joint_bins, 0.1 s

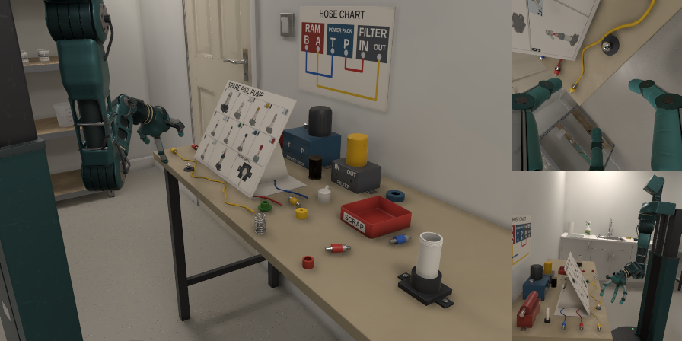R joints -50 -3 121 -42 -62 -115, 419 274 88, 45 37 -81, -89 17 -41, 112, tips 0 -67 153, 54 31 153, -54 31 153. Torso joints 621. Base. Camera -326 -956 527, 64 68 -36, 72 -69 -2

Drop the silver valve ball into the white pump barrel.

137 125 126 135 142 114 164 128 130 128 125 126 128 131 126 128 128 128 128 128
